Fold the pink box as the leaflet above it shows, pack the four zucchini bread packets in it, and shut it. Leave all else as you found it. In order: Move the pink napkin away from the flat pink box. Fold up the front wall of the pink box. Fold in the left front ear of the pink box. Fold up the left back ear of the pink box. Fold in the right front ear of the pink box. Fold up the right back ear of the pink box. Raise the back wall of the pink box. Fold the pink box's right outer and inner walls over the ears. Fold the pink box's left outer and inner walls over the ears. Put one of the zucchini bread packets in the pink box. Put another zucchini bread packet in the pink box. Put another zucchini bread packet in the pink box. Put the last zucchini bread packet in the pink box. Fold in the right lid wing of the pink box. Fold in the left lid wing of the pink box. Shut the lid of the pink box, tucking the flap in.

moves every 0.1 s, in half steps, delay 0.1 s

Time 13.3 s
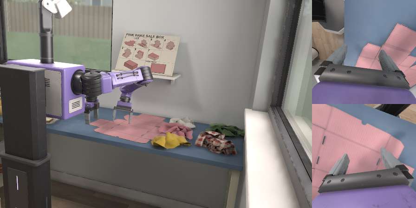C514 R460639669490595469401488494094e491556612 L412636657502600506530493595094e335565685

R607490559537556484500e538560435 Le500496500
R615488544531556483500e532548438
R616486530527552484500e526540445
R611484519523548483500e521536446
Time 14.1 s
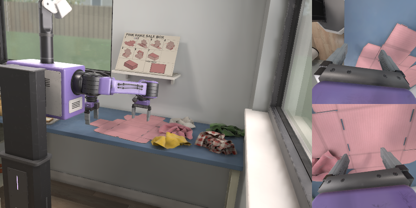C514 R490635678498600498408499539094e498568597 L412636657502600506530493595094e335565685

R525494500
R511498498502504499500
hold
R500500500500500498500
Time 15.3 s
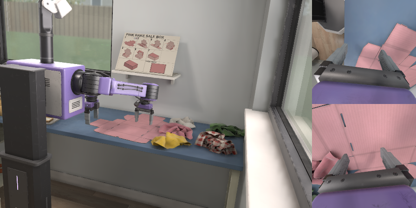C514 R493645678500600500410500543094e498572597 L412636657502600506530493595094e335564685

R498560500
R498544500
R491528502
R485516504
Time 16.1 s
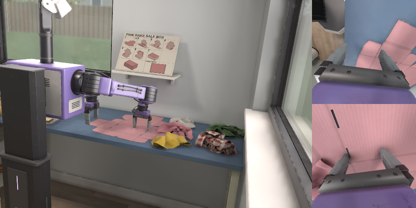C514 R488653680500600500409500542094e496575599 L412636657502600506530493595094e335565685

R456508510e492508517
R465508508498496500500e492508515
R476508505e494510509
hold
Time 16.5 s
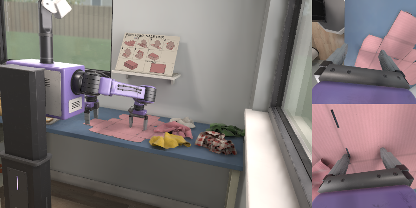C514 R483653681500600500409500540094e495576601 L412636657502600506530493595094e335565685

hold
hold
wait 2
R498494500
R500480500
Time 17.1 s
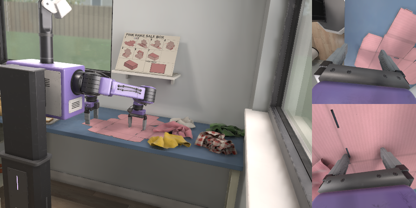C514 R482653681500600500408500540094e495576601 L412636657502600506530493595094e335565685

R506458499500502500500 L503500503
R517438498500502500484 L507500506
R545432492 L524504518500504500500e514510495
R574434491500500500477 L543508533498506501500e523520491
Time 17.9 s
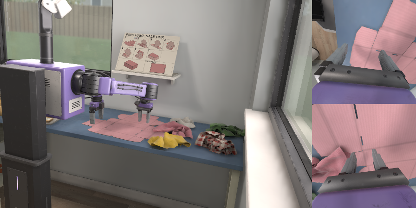C514 R498639680500600500409500541043e498570597 L422638664501600504534495594094e343569682

R629492496 L589516573496510501500
R624504499500500500495 L586518570496510501500
R600526502 L572530559496510501500
R572544501 L553542544
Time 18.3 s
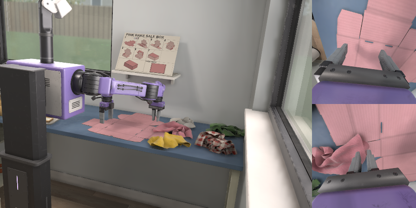C514 R517637679499600500409500541020e497570599 L435640675500600501539499592094e354573675

R539562501 L533554526
R516568500e486532517 L515556514e523534475
R504564499e488532514 L507552506
R502550500 L501542502
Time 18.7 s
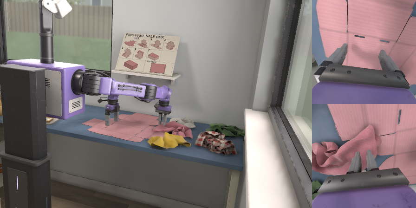C514 R524646679499600500409500541020e495574603 L441648679500600500541500591094e359577670

R500538500500500498500 L502532500
R500526500 L500522500
hold
hold
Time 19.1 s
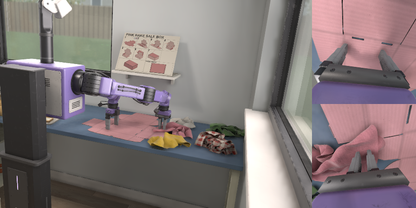C514 R524651679500600500409500541020e494576604 L441653679500600500541500591094e360579669

hold
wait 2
R500502500 L496506501
L492508500
R500504500 L481508504
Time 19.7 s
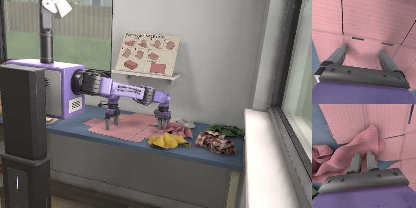C514 R524652679500600500409500541020e494576604 L441653679500600500541500591094e360579669

L466508506502498500500
L454508510502496500500
R500502502 L446508512502494500500
L442508511502494500500e440502537
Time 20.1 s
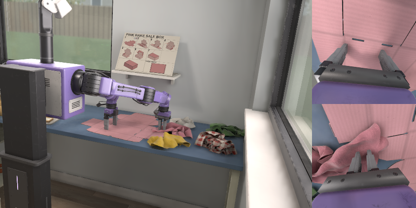C514 R524652679500600500409500541020e494576604 L437653680500600500540500592094e354579674

L442508509502494500500
L449508508
L457508508502496500500
L469508507
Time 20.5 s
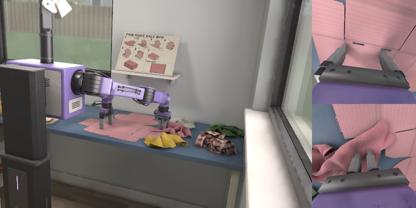C514 R524653679500600500409500541020e493577604 L429653681500600500537500593094e347578678

hold
hold
hold
hold
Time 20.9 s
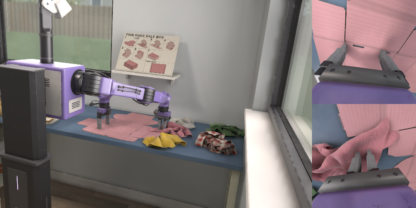C514 R524652679500600500409500541020e494576604 L427653681500600500536500593094e345578679

hold
R500488502
R500476502500500500506
R492462500
R480458499500500500521
R453466499
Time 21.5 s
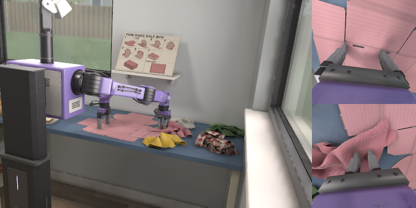C514 R523649679500600500409500541041e495574602 L427653681500600500536500593094e345578679

R430478499500500500519
R414488500e512494474
R410498499500500500505e510500478
R422514498
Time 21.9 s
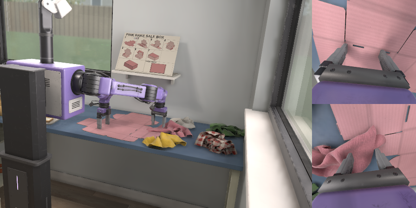C514 R514645679501600500409501541070e497573598 L427653681500600500536500593094e345578679

R443528498
R467538500
R483540502500500502496
R494532501
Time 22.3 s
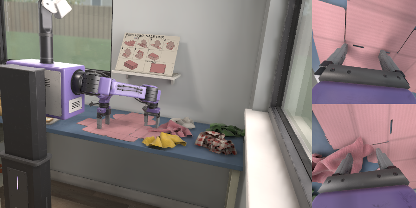C514 R505649679501600500409501541070e497574598 L427653681500600500536500593094e345578679

R498524500
hold
R500506502
hold
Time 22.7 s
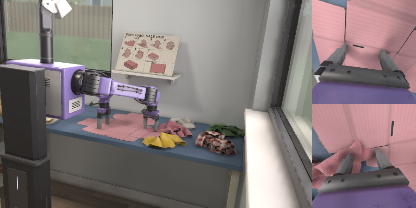C514 R505652679500600500409500541066e496575598 L426653681500600500536500593094e345578679

R500502502500500500486
hold
hold
hold
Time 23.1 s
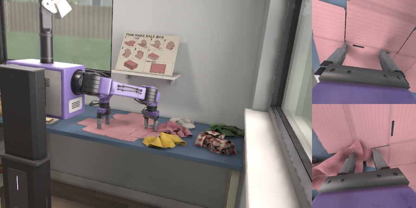C514 R505652679500600500409500541052e496575598 L426653681500600500536500593094e345578679

R500500502500500500490
R500500502500500500490
R502500500500500500494
hold
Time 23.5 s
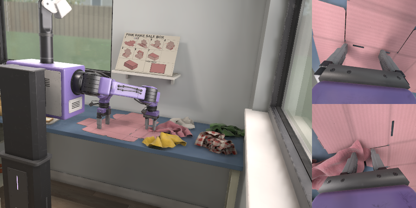C514 R505652679501600500409500541042e496575598 L426653681500600500536500593094e345578679

hold
hold
R500500502498500500490
R500500502498500500490
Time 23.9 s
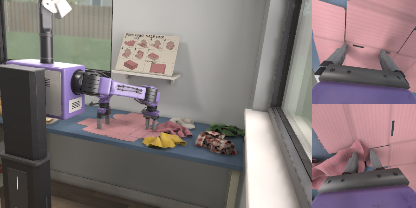C514 R505652679500600500409500541026e496575598 L426653681500600500536500593094e345578679

R500502502500500500495
hold
R500502500500500500490
R500502500500500500490
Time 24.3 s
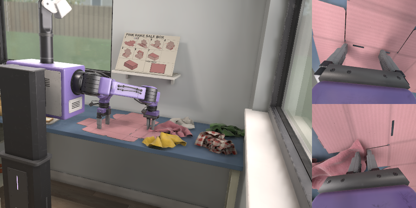C514 R505652679501600500409500541011e496575598 L426653681500600500536500593094e345578679

R500506500498498501497
L500508502
R500506502500500502500
hold
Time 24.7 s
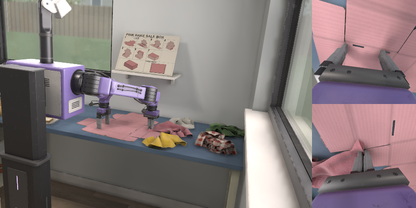C514 R505652679500600500408501540007e496575599 L426653681500600500536500593094e345578679

hold
R500506502500500500495
hold
hold
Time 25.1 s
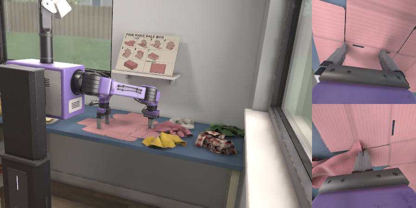C514 R505652679500600499409501540002e496575599 L426653681500600500536500593094e345578679

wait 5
R502500500
R508492502
R516480502
R528472503
R545472501
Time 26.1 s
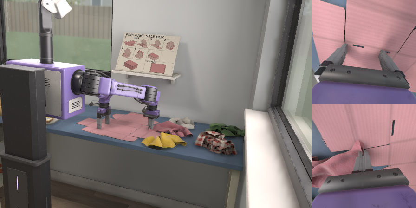C514 R505650679500600500409500541002e496574598 L427653681500600500536500593094e345578679

R562478501e498498501
R572486499e496504509
R576494500
R572502501
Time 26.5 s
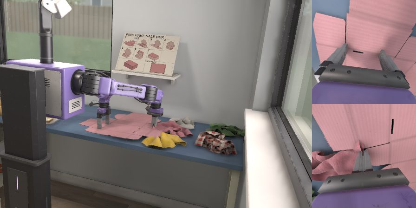C514 R513647679499600500409499541002e496574600 L427653681501600500536500593094e345578679

R570510501500498498510
R560518500501498496505 L495508503502502500500
R548524499501498496526
R526522502
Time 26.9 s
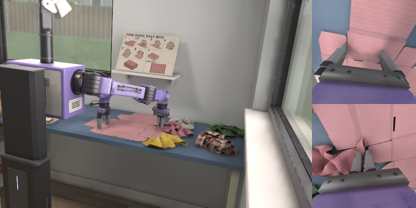C514 R523648679499600500409499541006e494575603 L427653681500600500536500593094e345578679

R514516501500500498522
hold
R502502500 L498508501
R501486502
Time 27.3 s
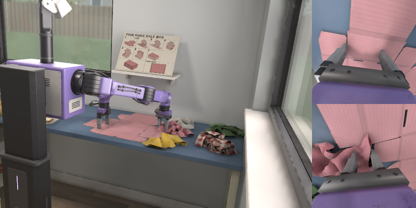C514 R525651679500600500409500541040e494576604 L426653681500600500536500593094e345578679

R500468502
R500444502
R500428500
R500426500e513476491
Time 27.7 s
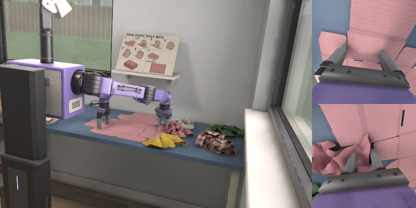C514 R525646679501600500409500541040e495573602 L426653681500600500536500593094e345578679

R500436500
R500458502
hold
hold
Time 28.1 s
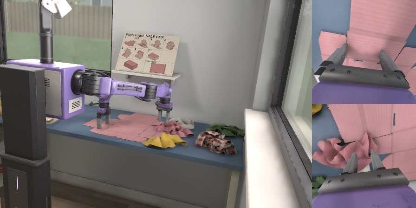C514 R525637679501600500409500541040e496570601 L426653681500600500536500593094e345578679

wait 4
R500500502
hold
hold
R489512502500498500513 L498512501
R479524501500494500533 L498516501
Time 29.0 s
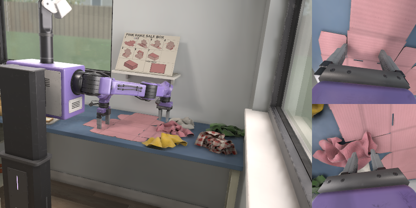C514 R525636679501600500409500541040e496570601 L426653681500600500536500593094e345578679

R467542500500492500500 L498524501
R461552499498492500500 L498530501
R467560500 L498532501
R477562501498496501500 L498534501
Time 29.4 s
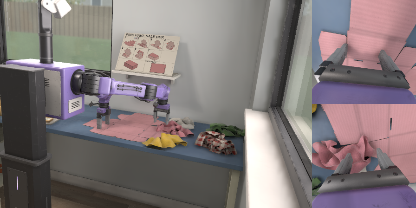C514 R520642679501600500407501537073e496572600 L426653681501600500536500593094e345578679

R491560504
R499554504500498502488e491526504
R501540504
hold
